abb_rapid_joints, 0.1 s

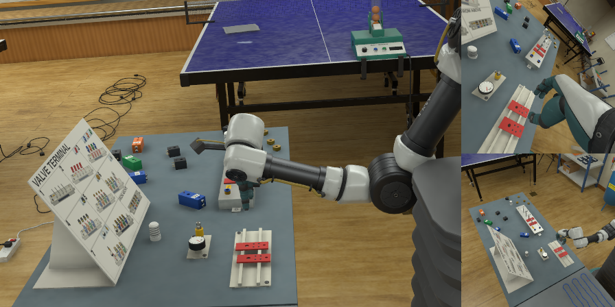R joints 22 5 86 -33 -104 79, 465 -365 143, 1 -1 -100, 0 -100 1, 40, tips 15 19 124, 24 75 125, 6 74 125, -10 40 66, -21 39 60. Torso joints 437. Base. Camera 364 1013 795, 9 -93 -36, -99 -6 -9
MoveAbsJ [22.1,5.3,86.0,-33.4,-103.5,78.9], vmax, fine, tool0;
g_MoveTo 40.0;
Set_thumb [15.1,19.4,124.2];
Set_index [23.6,74.5,125.2];
Set_middle [6.3,74.2,124.9];
Set_ring [-9.8,40.4,65.6];
Set_little [-21.5,38.6,59.5];
Set_torso [437.0];
Set_base [0.0,0.0,0.0];

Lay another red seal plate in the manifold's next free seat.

MoveAbsJ [22.1,5.2,86.0,-33.5,-103.6,78.9], vmax, fine, tool0;
g_MoveTo 39.9;
Set_thumb [15.0,19.5,124.3];
Set_index [23.6,74.7,125.2];
Set_middle [6.3,74.7,125.0];
Set_ring [-9.9,40.5,65.4];
Set_little [-21.3,39.2,59.4];
Set_base [-0.2,-1.5,0.1];
